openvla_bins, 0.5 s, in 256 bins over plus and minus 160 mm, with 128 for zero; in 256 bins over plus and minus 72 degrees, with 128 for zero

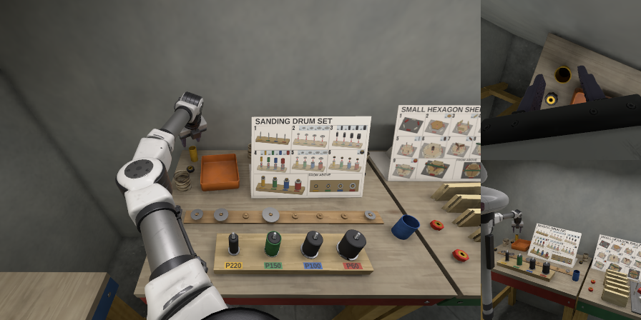R -210 -80 891, -21 49 85, 82 -38 42, 53. Base. Head 0 41. Camera 634, 0 -75 -66

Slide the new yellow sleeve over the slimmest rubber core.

127 143 143 128 128 128 109 128 128 128 128 128
